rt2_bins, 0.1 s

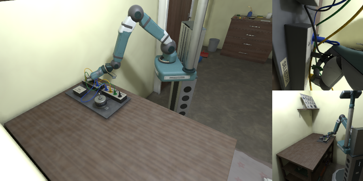R 662 123 69, 76 -36 -54, 51 84 17, 1, tips 17 34 107, 19 56 108, 6 44 64. Base. Camera 327 1087 667, -2 -80 -60, -100 3 -2

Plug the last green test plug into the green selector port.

0 128 128 126 128 128 128 255 128 128 128 128 128 128 128 129 127 128 128 128
